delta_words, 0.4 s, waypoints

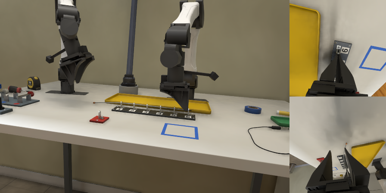R -271 118 795, 34 94 -7, 25 -1 97, 40. L 157 177 702, 3 100 -2, -22 -1 -98, 3. Camera 210, 1 20 98, 100 -5 0

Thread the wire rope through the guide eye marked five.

R right 0 tipaway 0 L near 1 tipaway 0 open 8
